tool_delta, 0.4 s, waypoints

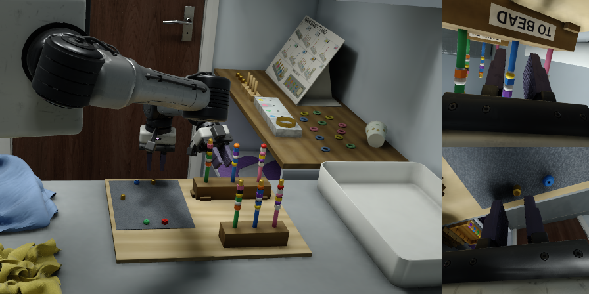R -97 754 1603, 0 100 0, -100 0 -9, 24. L 88 742 1636, 44 59 -68, 84 1 55, 26. Base. Camera 831, 4 39 92, 99 -11 0

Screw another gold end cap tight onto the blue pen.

R499502514500500497500 L495500512
